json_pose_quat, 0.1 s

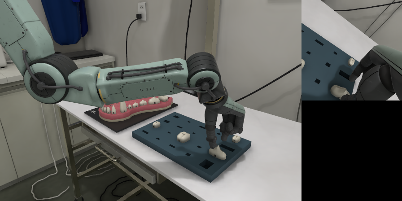R 612 -267 843, 0 0 -100, 99 13 0, 20, tips 19 29 149, 20 84 150, 8 52 90, -13 48 80. Camera 138 -660 1209, 48 79 -38, 85 -53 -3
{"arm": {"position": [0.612, -0.267, 0.843], "rotation": [0.000, 0.660, 0.751, -0.001], "gripper": 0.020, "thumb": [0.019, 0.029, 0.149], "index": [0.020, 0.084, 0.150], "middle": [0.008, 0.052, 0.090], "ring": [-0.013, 0.048, 0.080]}}

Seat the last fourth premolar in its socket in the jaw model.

{"arm": {"position": [0.612, -0.267, 0.835], "gripper": 0.019, "thumb": [0.019, 0.030, 0.149], "index": [0.020, 0.082, 0.150], "middle": [0.008, 0.052, 0.089], "ring": [-0.013, 0.049, 0.079]}}
